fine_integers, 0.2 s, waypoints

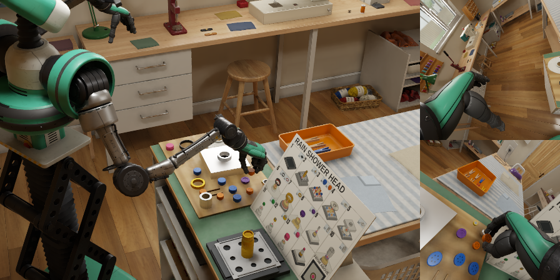R 388 -548 107, -1 0 -100, 84 -54 -1, 18, tips 15 30 124, 24 62 126, 6 62 126, -10 42 59, -22 41 54. L 453 88 405, 0 0 -100, -100 0 0, 96, tips 15 12 123, 21 -106 124, 4 -106 125, -13 -107 122, -28 -104 102. Base. Camera -844 -1313 1189, 66 50 -56, 61 -80 0
38784,-54766,10733,-27492,-15118,63,1764,1548,2970,12440,2357,6235,12559,631,6233,12557,-981,4155,5926,-2176,4077,5358,45280,8817,40453,22203,-22221,-41,9600,1510,1199,12309,2107,-10569,12422,401,-10623,12529,-1251,-10687,12156,-2813,-10440,10220,0,0,0

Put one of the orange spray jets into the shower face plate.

33871,-56642,13300,-27397,-15145,80,253,1544,3738,12255,2299,6008,12508,620,5756,12368,-981,4255,5726,-2165,4130,5278,45350,8817,40411,22208,-22220,-42,9600,1510,1199,12309,2107,-10569,12422,401,-10623,12529,-1251,-10687,12156,-2812,-10440,10220,10,3,2
